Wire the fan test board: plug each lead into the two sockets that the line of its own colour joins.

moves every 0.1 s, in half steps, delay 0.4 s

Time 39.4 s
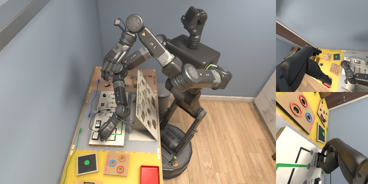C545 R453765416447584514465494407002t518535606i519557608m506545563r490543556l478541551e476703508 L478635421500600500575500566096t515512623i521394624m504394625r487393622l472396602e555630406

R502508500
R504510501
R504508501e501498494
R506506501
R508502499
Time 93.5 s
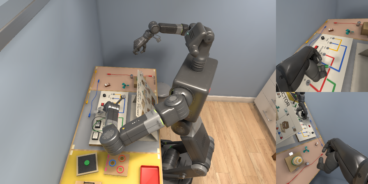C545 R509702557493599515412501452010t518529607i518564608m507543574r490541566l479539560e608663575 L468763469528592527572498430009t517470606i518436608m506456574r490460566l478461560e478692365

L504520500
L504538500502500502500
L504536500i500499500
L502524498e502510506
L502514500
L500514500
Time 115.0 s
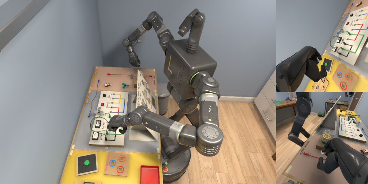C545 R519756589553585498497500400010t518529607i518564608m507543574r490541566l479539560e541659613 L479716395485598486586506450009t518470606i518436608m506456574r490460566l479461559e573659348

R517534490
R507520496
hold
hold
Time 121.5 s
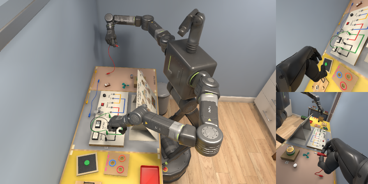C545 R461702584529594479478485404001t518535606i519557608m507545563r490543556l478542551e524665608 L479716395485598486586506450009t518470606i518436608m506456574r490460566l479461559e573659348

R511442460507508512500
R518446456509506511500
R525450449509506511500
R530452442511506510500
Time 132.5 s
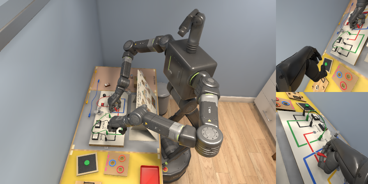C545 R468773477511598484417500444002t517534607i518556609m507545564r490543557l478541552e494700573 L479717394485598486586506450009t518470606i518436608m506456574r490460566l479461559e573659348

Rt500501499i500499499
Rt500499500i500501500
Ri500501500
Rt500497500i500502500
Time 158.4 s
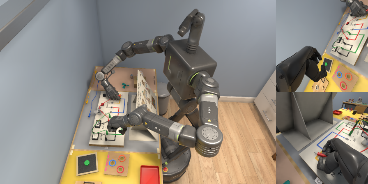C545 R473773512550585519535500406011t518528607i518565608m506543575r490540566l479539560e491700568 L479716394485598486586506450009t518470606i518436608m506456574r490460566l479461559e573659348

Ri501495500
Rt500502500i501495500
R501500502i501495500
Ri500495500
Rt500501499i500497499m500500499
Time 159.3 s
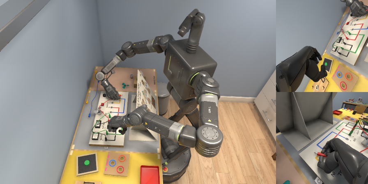C545 R473773512550585519535500406002t518533607i518557608m506543574r490540566l479539560e491700567 L479716394485598486586506450009t518470606i518436608m506456574r490460566l479461559e573659348

Ri501493497m500500497r500500497
R503502501t500507497i501493496m500500497l500500498
Rt500508497i501492496m500500497r500500497l500500498
Rm500500497l500500498
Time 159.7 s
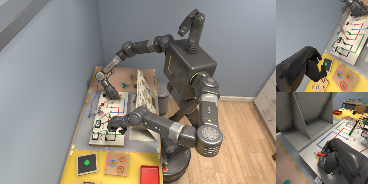C545 R473773513550585519535500406001t518534606i519556608m506543571r490540563l479539556e491700567 L479716394485598486586506450009t518470606i518436608m506456574r490460566l479461559e573659348

Rm500500497r500501497l500501498
Rm500500497l500501498
hold
R500496500499500503500m500501498r500501498l500501499
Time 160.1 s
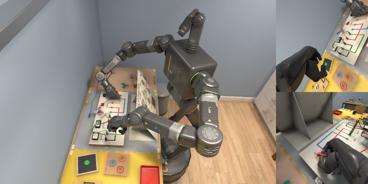C545 R473773512550585519535500406000t518534606i519556608m506543566r490540559l479540553e491700567 L479716394485598486586506450009t518470606i518436608m506456574r490460566l479461559e573659348

R499478498496500509500
R495460496492502517500t501507497i501493496r500501499l500501499
R490452492490504525500t501504498i501495497m500501499r500502499
R487450490489504528500t501503499i501496498m500501500r500501500
R483456484487504529500m500500501l501500501
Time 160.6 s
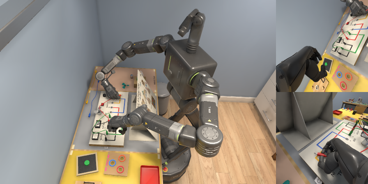C545 R473772512547586518535500406001t517534606i519556608m506544563r490541557l478541551e491699569 L479717394485598486586506450009t518470606i518436608m506456574r490460566l479461559e573659348

R480462479487504532500m500500502r500500501
R479468473487504532500t500504498
R479472466487504532500
R480480460487504532500
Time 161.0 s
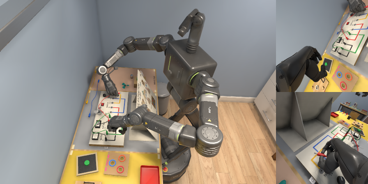C545 R469763509529595509533499406002t518534607i519556608m506545563r490542556l478542551e494693578 L479716395485598486586506450009t518470606i518436608m506456574r490460566l479461559e573659348

R478486457488504531500e499492503
R480490456490504530500
R482494452488504531500
R486500455488504531500
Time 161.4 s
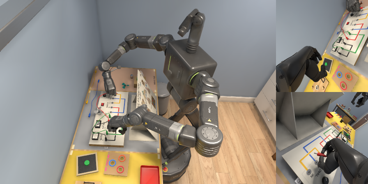C545 R463757502506600499531497405002t517534606i519556608m506545564r490542557l479542552e496690582 L479716394485598486586506450009t518470606i518436608m506456574r490460566l479461559e573659348

R490502457488504531500
R494506464488504531500
R497508469490504530500
R500512474490504530500
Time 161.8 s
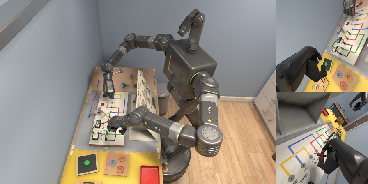C545 R458757492483598491528496404002t517534606i519556608m506545564r490542557l479542552e496691581 L479717394485598486586506450009t518470606i518436608m506456574r490460566l479461559e573659348

R502516477489504528500
R503520486490504525500
R505522492493502523500
R504514495497502514500
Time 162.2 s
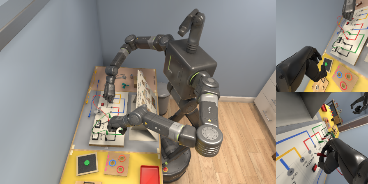C545 R455758484462591485526495404002t517534606i519556608m506545564r490542557l479542552e497693581 L479716394485598486586506450009t518470606i518436608m506456574r490460566l479461559e573659348

R502502499
hold
hold
R497516499
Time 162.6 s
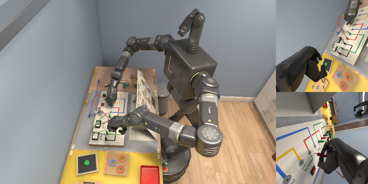C545 R456762482449584481525494403002t517534606i519556608m506545564r490542557l479542552e500698582 L479716394485598486586506450009t518470606i518436608m506456574r490460566l479461559e573659348

R493532497
R495526496
R499512498
hold
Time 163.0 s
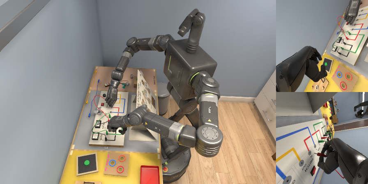C545 R455764482448584482525494403002t517534606i519556608m506545564r490542557l479542552e500699581 L479716394485598486586506450009t518470606i518436608m506456574r490460566l479461559e573659348

R504502502t502504498
Rt502505498i501494497m500500499
Rt502506497r499500499
Rt502507497i501493496l500500499
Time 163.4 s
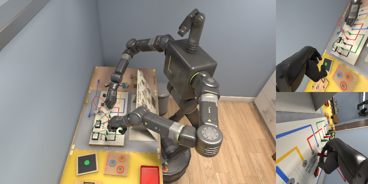C545 R454767481448584481525494403002t517534606i519556608m506545564r490542557l479542552e499700579 L479716394485598486586506450009t518470606i518436608m506456574r490460566l479461559e573659348

Rt502508497i501492496m500500499
Rt502508496i502491495r500501499
hold
hold
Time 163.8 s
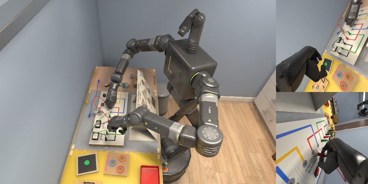C545 R454767481448584481525494403002t517534606i519556608m506545564r490542557l479542552e499700579 L479716394485598486586506450009t518470606i518436608m506456574r490460566l479461559e573659348

R508502505
R510504505
R511504507
R510502505t501507497i500492496
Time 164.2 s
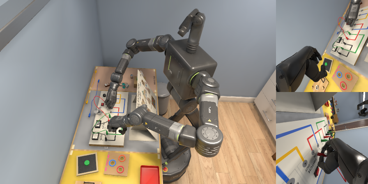C545 R454767481448584481525494403001t518534606i520556608m506545563r490543556l478542551e499700579 L479716394485598486586506450009t518470606i518436608m506456574r490460566l479461559e573659348

R508500505t501504498i499495497
Rt501505498i499494497
Rt502506498i501493496
Rt502507497
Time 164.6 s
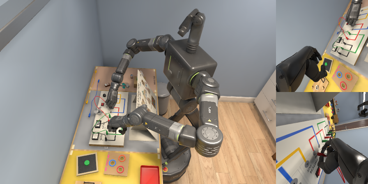C545 R456768482448584481525494403001t518534606i520556608m506545563r490543556l478542551e500700580 L479716394485598486586506450009t518470606i518436608m506456574r490460566l479461559e573659348

Rt502508497i502492496
Ri501491495
hold
hold
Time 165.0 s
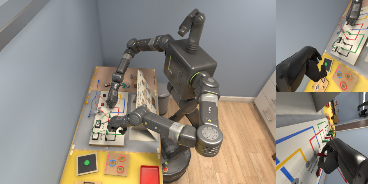C545 R456768482448584481525494403002t518534606i519556608m506545563r490543556l478542551e500700581 L479716394485598486586506450009t518470606i518436608m506456574r490460566l479461559e573659348

R504502502
R504502502499500503500
R509502504500500507500
R513502506497500511500
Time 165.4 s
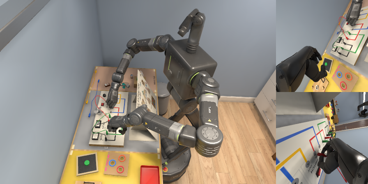C545 R456768482448584481525494403001t518534606i519556608m506545563r490543556l478542551e500700581 L479716394485598486586506450009t518470606i518436608m506456574r490460566l479461559e573659348

R516502507495500515500
R516502507495500515500
R511504507t501509496
R505504504
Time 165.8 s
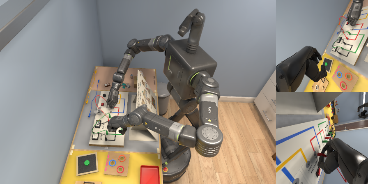C545 R457768482445581481525494403002t518534606i519556608m506545563r490543556l478542551e503702582 L479717394485598486586506450009t518470606i518436608m506456574r490460566l479461559e573659348

R500506500501502502500
hold
R501504502500500500500
hold
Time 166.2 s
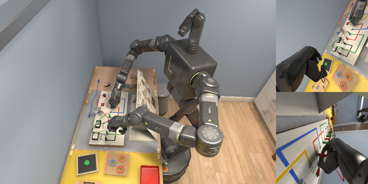C545 R459768483439577479526494404002t518534606i518556608m506545563r490543556l478542551e507705584 L479716394485598486586506450009t518470606i518436608m506456574r490460566l479461559e573659348

hold
hold
hold
R501506502t502515492i503485491m500500501r500500501l500500501
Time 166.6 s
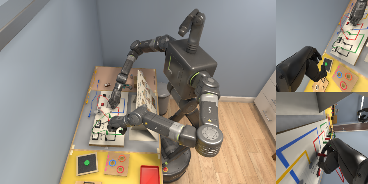C545 R459769483439576479525494403002t518534606i518556608m506545563r490543556l478542551e507706584 L479716394485598486586506450009t518470606i518436608m506456574r490460566l479461559e573659348

R501512502497500499500t503522486i505479485
R502516503t503524484i505478483
R500518504497500499500
R500518504496500498500m500500499r500500499l500500499
R502514503i505477483
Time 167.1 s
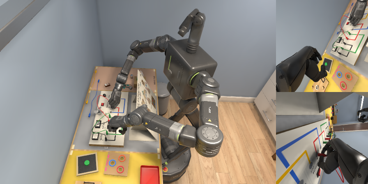C545 R459769483439576478526493404001t517535606i519556608m506545564r490543557l478542551e507706584 L479716394485598486586506450009t518470606i518436608m506456574r490460566l479461559e573659348

R502516503499500498500
R501520502498500497500
hold
R501522502
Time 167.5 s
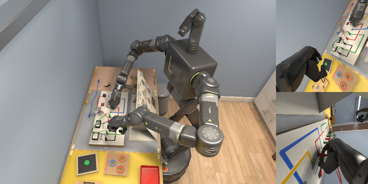C545 R459770483439576476526490404001t516535606i519557608m506545563r490543556l478542551e507706584 L479716395485598486586507450009t518470606i518436608m506456574r490460566l479461559e573659348

hold
R502522503
hold
R502524503
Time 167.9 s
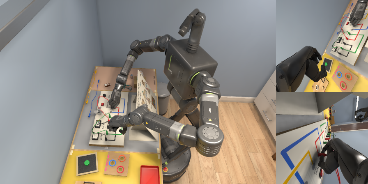C545 R459770483440576474526488404001t516535605i518557609m506545563r490543556l478542551e507705584 L480716395485598486586507450009t518470606i518436608m506456574r490460566l479461559e573659348

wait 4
R500496500t505520488i505478484m500500501r500500501l501500501
R501492502t504511495i503489492m500499505r500498503l500500503
R500492500t502499500i500502497m500499509r500499505l500499505
R504490502t500494502i498507499m500501508r500498505l501498504
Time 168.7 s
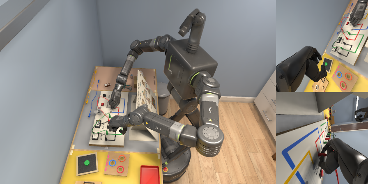C545 R459771483440576474526488404000t515536605i518557609m506545563r490543556l478542551e507705584 L480716395485598486586507450009t518470606i518436608m506456574r490460566l479461559e573659348

R507470503503502493500t500493502i494508499m500500508r500499504l501499503
R507446500505502485500t500494501i497507500m500500508r500500502
R504436500507502481500t500498499i499502500m500499505r500500502l500500502
R503438501508504479500t500500499m500500501r500500502
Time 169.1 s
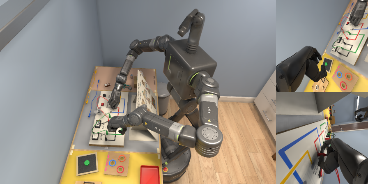C545 R459770483441577475525488404001t518535606i522558608m506543568r490542560l478541554e507704584 L479717394485598486586506450009t518470606i518436608m506456574r490460566l479461559e573659348

R500440500508508474500m500500498r500500502l500500502
R498440501507510472500t500501500i500499500r500500502
R496442500508512471500l500500501
R493446500507514470500
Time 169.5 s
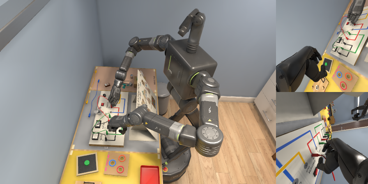C545 R460759483449583479523490403011t517529607i517566608m506543576r490541563l478540557e502696586 L479716394485598486586506450009t518470606i518436608m506456574r490460566l479461559e573659348

R486450497507514470500r500499501
R482454497506516471500l501499501
R476458496504518469500
R472462496503520470500
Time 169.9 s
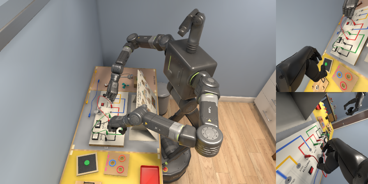C545 R460748484466593488513492401010t518530607i518565608m506543574r490541565l478540559e498690584 L479716394485598486586506450009t518470606i518436608m506456574r490460566l479461559e573659348

R465466496501520471500
R462472495502520473500
R456476494500522474500
R455480492499524475500
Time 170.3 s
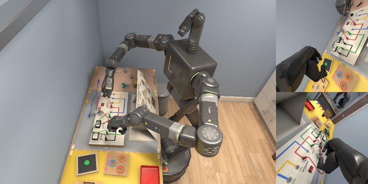C545 R456739483487599494499494400009t518530607i518564608m506543574r490540566l479539560e493688579 L479716394485598486586506450009t518470606i518436608m506456574r490460566l479461559e573659348

R454488493497524476500
R451492493496526479500
R452502494496528482500
R454508493494528483500
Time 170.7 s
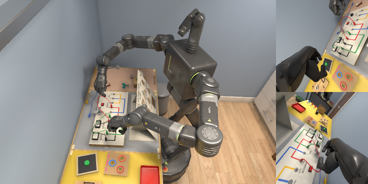C545 R448733482507600495482496402009t518530607i518564608m506543574r490540566l479539560e488687573 L479717394485598486586506450009t518470606i518436608m506456574r490460566l479461559e573659348

R456514494494528483500
R458520493494530483500e493506476
R462528495493532485500
R467532497493534488500
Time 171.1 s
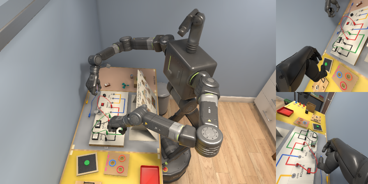C545 R438733480521597489462498407009t518530607i518564608m506543574r490540566l479539560e485688566 L479716394485598486586506450009t518470606i518436608m506456574r490460566l479461559e573659348

R472540496491534489500
R475546497491534489500
R480552498492536491500
R485554498493538493500
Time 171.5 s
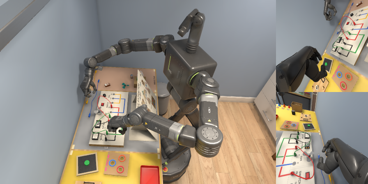C545 R429738478530593479442500418009t518530607i518564608m506543574r490540566l479539560e484691562 L479717394485598486586506450009t518470606i518436608m506456574r490460566l479461559e573659348

R489558497492536495500
R491560496492536495500
R493560497493536497500e508518498
R495558496494534499500
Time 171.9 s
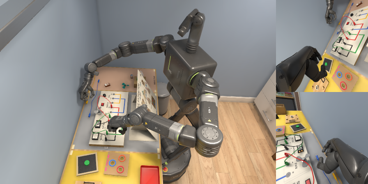C545 R423748477530589465423501436009t518530607i518564608m506543574r490540566l479539560e486696560 L479716394485598486586506450009t518470606i518436608m506456574r490460566l479461559e573659348

R497558495497534499500
R499552494497530499500
R501532494498518501500
hold
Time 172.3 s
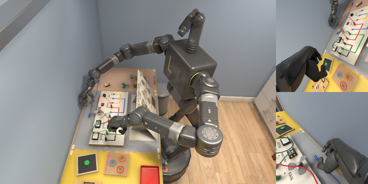C545 R421761476522586454409501459009t517530607i518564608m506543574r490540566l479539560e488701560 L479716394485598486586506450009t518470606i518436608m506456574r490460566l479461559e573659348

R500496500500502500500
R501496502
hold
R502500499t500499500i500501500
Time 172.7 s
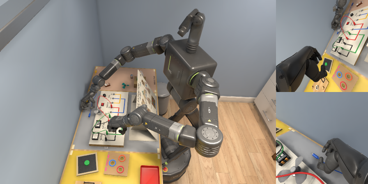C545 R420771474514585449403501475009t517530607i518564608m506543574r490540566l479539560e489704558 L479717394485598486586506450009t518470606i518436608m506456574r490460566l479461559e573659348

R503510489500504500500
R504520479501506502500
R505524474499508503500t500499500
R505524474498508501500
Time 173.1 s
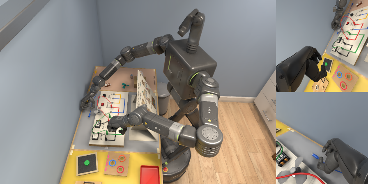C545 R420771474514585449403501475009t517530607i518565608m506543574r490540566l479539560e489704558 L479716394485598486586506450009t518470606i518436608m506456574r490460566l479461559e573659348

R502524485
R502520496
R502516503
R501510502
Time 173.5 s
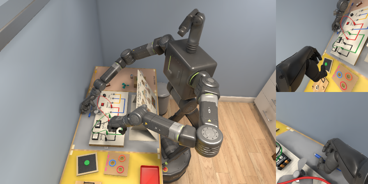C545 R420776469511585448402500481011t517529606i518565608m506543574r490540566l479539560e490708553 L479717394485598486586506450009t518470606i518436608m506456574r490460566l479461559e573659348

hold
hold
Rt500503500i500497500
R501500502t500505500i501495500
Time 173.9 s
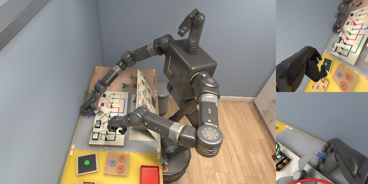C545 R420780468510585448402500481011t518529606i518565608m506543574r490540566l479539560e491710550 L479716394485598486586506450009t518470606i518436608m506456574r490460566l479461559e573659348

hold
R503502501i501495500
Ri500495500
Rt499501500i500495500
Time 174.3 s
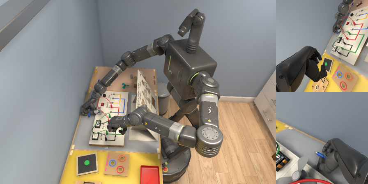C545 R420780468510585448402500481008t518531606i518563608m506543574r490540566l479539560e491710550 L479716394485598486586506450009t518470606i518436608m506456574r490460566l479461559e573659348

Rt500498500i500499500
Rt500502498i500498498m500500498r500501498l500500499
Rt500505497i501495497m500500497r500500497l500500497
Rt500507497m500500497l501500497
